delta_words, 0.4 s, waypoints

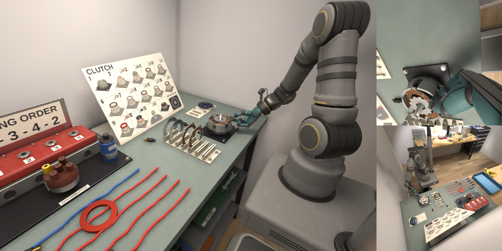R 200 388 715, -99 10 6, 10 99 -5, 0, tips 13 30 104, 14 43 105, 6 38 53. Base. Camera 452, 2 51 86, 100 -3 0

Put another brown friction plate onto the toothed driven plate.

R right 13 up 3 near 1 open 8t500496500i498511500m500498506 B500500500
